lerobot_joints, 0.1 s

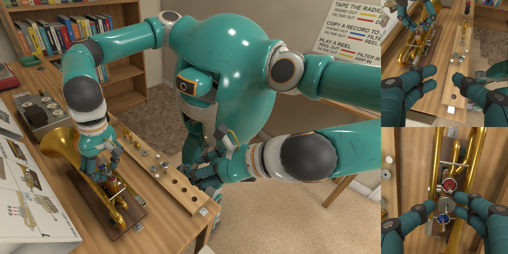R joints 91 27 -65 81 82 -96 60, 482 7 946, 0 -1 -100, 98 19 0, 26, tips 0 -22 146, 12 21 147, -12 21 147. L joints 34 103 -28 126 -38 46 -152, 355 211 1034, 13 -76 -64, -98 -18 1, 21, tips 0 19 146, 12 -19 147, -12 -18 146. Torso joints 475. Base. Camera 599 397 1397, -58 -51 -63, -69 72 6
{"right_j1.pos": 90.8, "right_j2.pos": 27.5, "right_j3.pos": -64.8, "right_j4.pos": 81.5, "right_j5.pos": 82.4, "right_j6.pos": -96.3, "right_j7.pos": 59.9, "right_grip.pos": 20, "right_thumb_x.pos": 0.0, "right_thumb_y.pos": -21.7, "right_thumb_z.pos": 145.8, "right_index_x.pos": 11.5, "right_index_y.pos": 21.0, "right_index_z.pos": 146.7, "right_middle_x.pos": -11.5, "right_middle_y.pos": 20.9, "right_middle_z.pos": 146.8, "left_j1.pos": 34.3, "left_j2.pos": 102.6, "left_j3.pos": -28.2, "left_j4.pos": 126.1, "left_j5.pos": -38.4, "left_j6.pos": 45.7, "left_j7.pos": -152.1, "left_grip.pos": 17, "left_thumb_x.pos": 0.0, "left_thumb_y.pos": 19.5, "left_thumb_z.pos": 145.8, "left_index_x.pos": 11.5, "left_index_y.pos": -18.5, "left_index_z.pos": 146.6, "left_middle_x.pos": -11.5, "left_middle_y.pos": -18.4, "left_middle_z.pos": 146.1, "t1.pos": 474.9, "forward.pos": 0.0, "left.pos": 0.0, "turn_left.pos": 0.0}

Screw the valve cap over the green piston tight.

{"right_j1.pos": 90.8, "right_j2.pos": 27.5, "right_j3.pos": -64.8, "right_j4.pos": 81.5, "right_j5.pos": 82.4, "right_j6.pos": -96.3, "right_j7.pos": 60.0, "right_grip.pos": 12, "right_thumb_x.pos": 0.0, "right_thumb_y.pos": -15.7, "right_thumb_z.pos": 145.8, "right_index_x.pos": 11.5, "right_index_y.pos": 16.4, "right_index_z.pos": 146.7, "right_middle_x.pos": -11.5, "right_middle_y.pos": 15.3, "right_middle_z.pos": 146.8, "left_j1.pos": 34.3, "left_j2.pos": 102.6, "left_j3.pos": -28.2, "left_j4.pos": 126.1, "left_j5.pos": -38.4, "left_j6.pos": 45.6, "left_j7.pos": -152.1, "left_grip.pos": 17, "left_thumb_x.pos": 0.0, "left_thumb_y.pos": 19.5, "left_thumb_z.pos": 145.8, "left_index_x.pos": 11.5, "left_index_y.pos": -18.8, "left_index_z.pos": 146.5, "left_middle_x.pos": -11.5, "left_middle_y.pos": -18.5, "left_middle_z.pos": 146.1, "t1.pos": 474.9, "forward.pos": -0.1, "left.pos": 0.0, "turn_left.pos": 0.0}
